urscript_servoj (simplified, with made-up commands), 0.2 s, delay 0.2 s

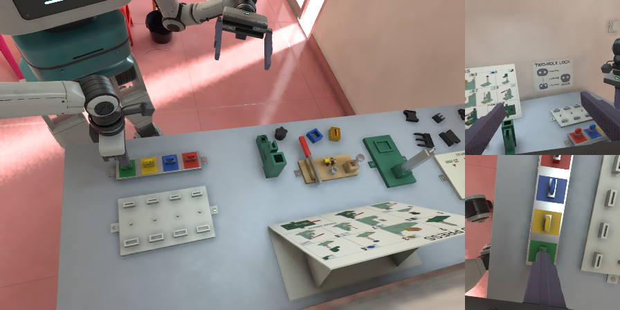R joints 101 22 -112 107 -85 70 17, 401 -62 844, 0 1 -100, 90 -43 0, 0. L joints -16 21 49 128 -75 74 -45, 397 318 1026, 76 -64 -7, -64 -76 7, 128. Torso joints 327. Base. Camera 799 -139 1538, -31 41 -86, 61 77 15
right: servoj([1.7629, 0.3887, -1.9498, 1.8640, -1.4838, 1.2227, 0.3000])
right: rq_move(255)
left: servoj([-0.2850, 0.3647, 0.8633, 2.2266, -1.3095, 1.2876, -0.7828])
left: rq_move(0)
set_torso([0.327])
set_base([0.000, 0.000, 0.0000])

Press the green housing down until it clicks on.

right: servoj([1.7310, 0.3809, -1.9715, 1.8480, -1.5036, 1.2082, 0.2958])
left: servoj([-0.2813, 0.3688, 0.8574, 2.2242, -1.3145, 1.2847, -0.7786])
set_torso([0.326])
